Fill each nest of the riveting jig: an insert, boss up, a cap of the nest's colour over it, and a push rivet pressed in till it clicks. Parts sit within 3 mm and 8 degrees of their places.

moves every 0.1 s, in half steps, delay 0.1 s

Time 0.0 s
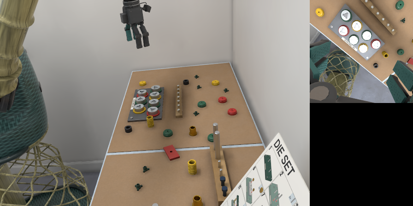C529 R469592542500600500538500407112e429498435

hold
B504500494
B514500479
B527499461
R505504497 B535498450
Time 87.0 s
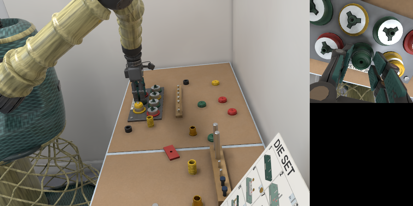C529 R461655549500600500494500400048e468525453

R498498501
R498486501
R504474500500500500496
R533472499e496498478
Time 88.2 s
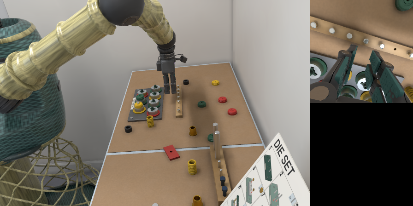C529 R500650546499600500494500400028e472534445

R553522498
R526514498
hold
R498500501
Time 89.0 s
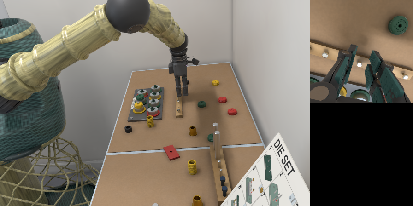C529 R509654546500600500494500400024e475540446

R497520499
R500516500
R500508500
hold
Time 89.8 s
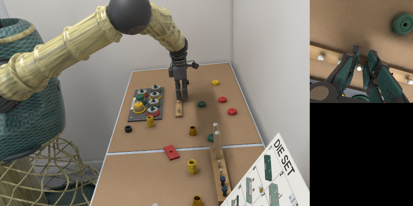C529 R509659546500600500494500400011e476541447

hold
R500498500
R500492500
R500486500
R500478500e496494496
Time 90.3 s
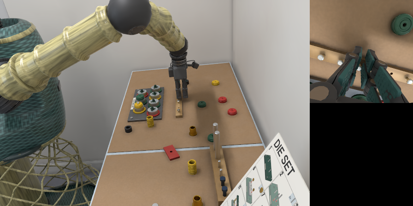C529 R509658545500600501494501400011e475541447

R486472503e492488493
R459466503e485472492
R432464502e479462495
R413468505498500501500e479462495
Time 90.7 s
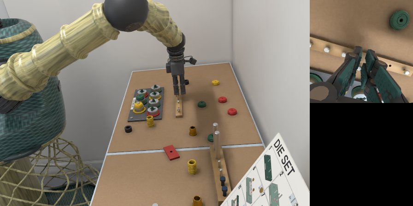C529 R507653546500600501494501400011e473537445

R405474507e479464499
R405480507e481464503
R402484506e483468506
R402488506e483470511
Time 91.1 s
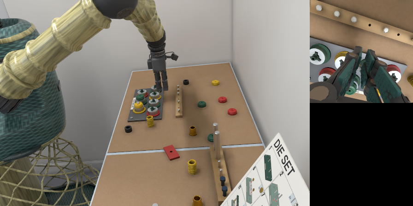C529 R485646547501600500494500400011e468528445

R416496506e487476513
R440506505e494488514
R463510503e499496512
R485506501e500500504
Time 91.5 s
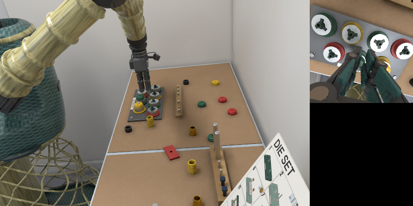C529 R468645548501600500494500400011e465522448

Re502502499
hold
hold
R500502500
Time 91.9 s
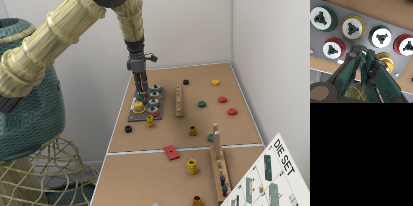C529 R465646548500600500494500400011e465522448

R501504502
R502508504
R501510502
R500510500
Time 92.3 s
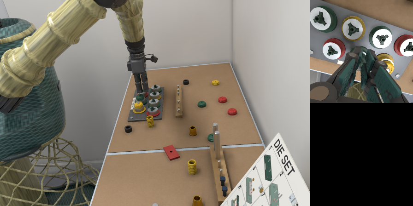C529 R466647549500600500494500400011e466523449

R498510501
R498510501
R500510500
R500510500
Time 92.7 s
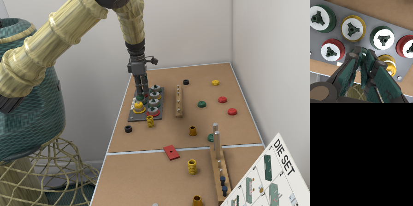C529 R465649549500600500494500400011e467524450

R500510500
R500508500e504506500
Re504506498
hold
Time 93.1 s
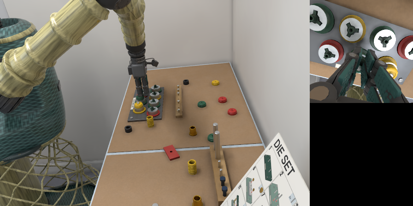C529 R466651549500600500494500400011e467525451

hold
R500500500499500498510
R500500500499500498508
hold
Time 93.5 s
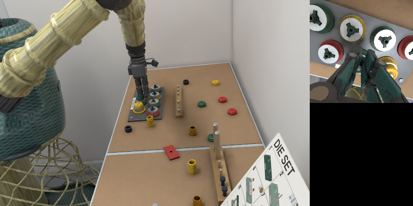C529 R466652549500600500494500400011e467525451

hold
R500498500
R498490501
R498486501500500500481
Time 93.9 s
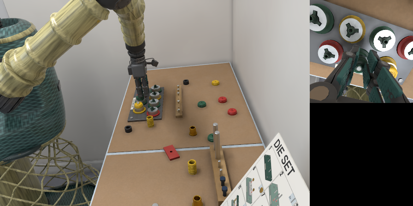C529 R466651549500600500494500400019e467524451

hold
hold
hold
hold
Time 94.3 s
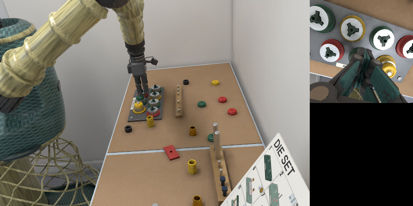C529 R465650549500600500494500400000e466523451

R500506500
R501514502
R501516502
R500518500e508514503
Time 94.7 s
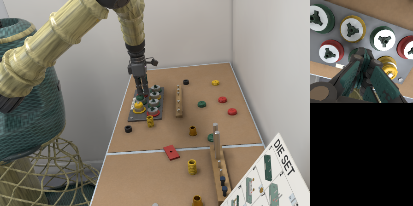C529 R466651549500600500494500400000e467524451

R500522500e510516502
R500526500e508512507
Re505506511
R500524500
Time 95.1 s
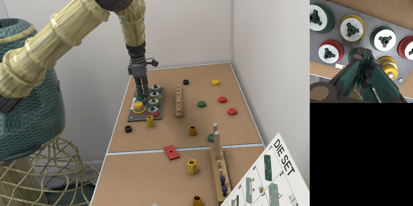C529 R465651549500600500494500400000e468525451

hold
hold
R500506500
R506490499
R533480495
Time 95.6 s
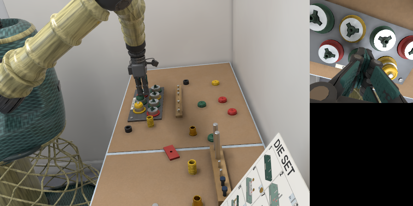C529 R466651549500600500494500400000e467525451

R563478491500498500513e505512469
R586486489e511524468
R597496488500498500526e512526474
R597500488e513528480
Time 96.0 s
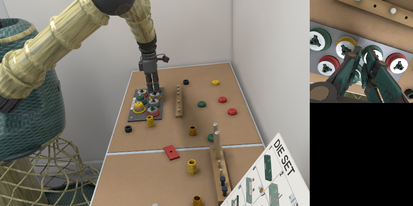C529 R481648546500600500495500400018e468527446

R596500486500500500514e513528485
R596502486e514528488
R598504487501498497515e515530495
R597504488e515530499
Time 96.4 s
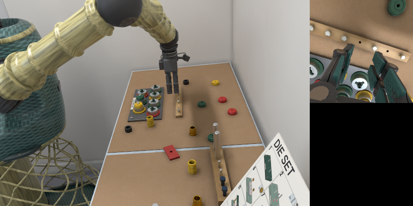C529 R502648543499600500496500400043e471534442

R595506489499498498503e517532503
R597508488e517532507
R598510487e517532512
R597512488501498497500e518536513
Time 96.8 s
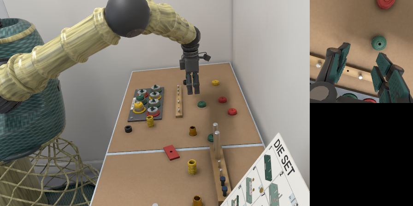C529 R524649540499600500497500400054e475541442

R597512488e520538517
R594518487e520538522
R589522490499498498500e519540524
R565526492
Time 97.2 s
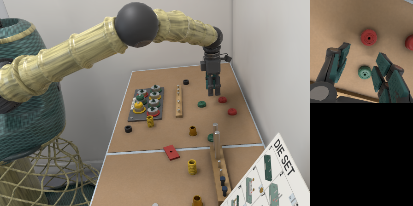C529 R545653536500600500498500400054e479550446

R538524497
R517514498
hold
hold
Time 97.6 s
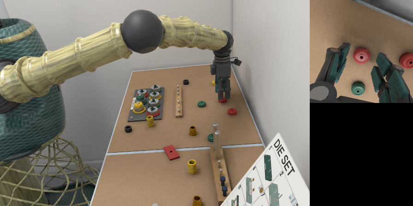C529 R553657535500600500499500400054e482556450

hold
R500514500
R500526500
R498528501
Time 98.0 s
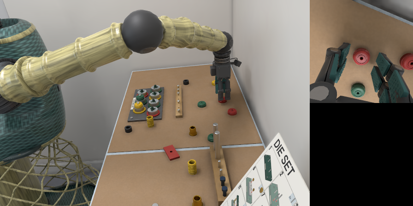C529 R553659535500600500499500400054e482556450

R498522501
R498512501
hold
hold
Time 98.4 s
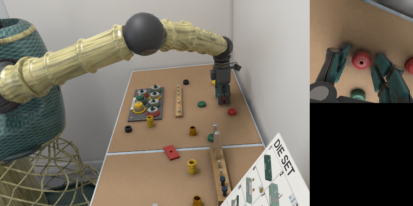C529 R553663535500600500499500400054e482558451

R498500501500500500475
hold
R500500500
Re501508493
hold
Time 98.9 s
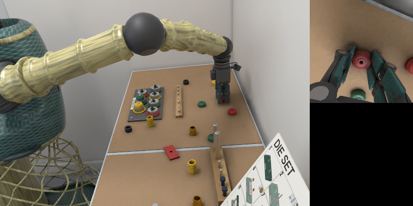C529 R553663535500600500499500400036e482558451

hold
R500494500500500500493
R500482500500500500504
R483470506
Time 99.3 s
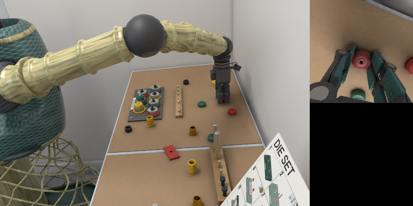C529 R553663535500600500499500400036e483559450

R448464517
R421464526e482454487
R406464531500502500500e483456488
R401470534e483458493
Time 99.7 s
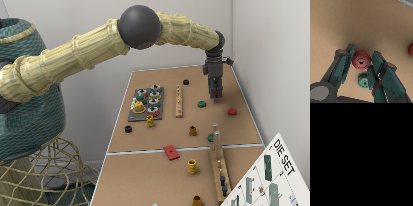C529 R543655539501600500499500400036e480551448

R401476534e482458500
R397478535499502503500e482458504
R397478535e484460508
R397480535501502502500e484460512
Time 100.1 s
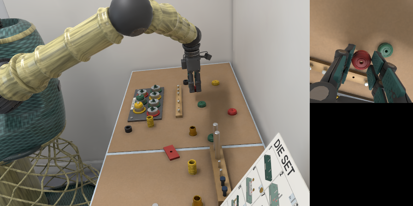C529 R521650546501600500497500400036e476541448

R396484534e483462515
R396484534499502503500e484466521
R397486535499502503500e486468527
R397490535e486468531
